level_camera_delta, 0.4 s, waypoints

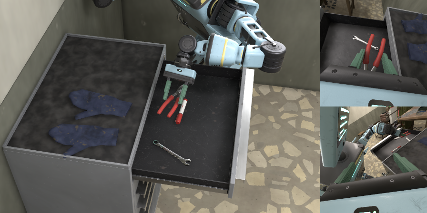R -182 989 1763, 80 29 -53, -59 18 -79, 110. L 39 1223 1251, -28 66 -70, -93 0 36, 50. Camera 1382, 0 71 70, 100 1 0

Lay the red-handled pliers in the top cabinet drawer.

R500500500 L591523461500459499492
